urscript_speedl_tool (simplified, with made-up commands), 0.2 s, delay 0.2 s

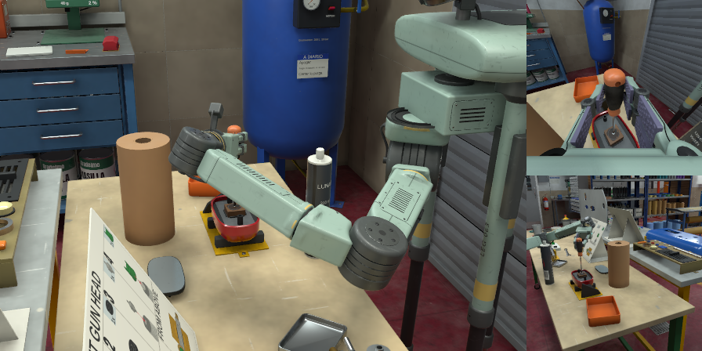R -64 449 1238, 25 26 93, 97 0 -26, 31. Base. Camera 690, 0 39 92, 100 -1 0

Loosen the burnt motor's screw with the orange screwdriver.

speedl(in_tool([-0.001, 0.009, 0.003, 0.63, 0.01, -0.17]), a=5)
rq_move(255)
set_base([0.000, 0.000, 0.00])
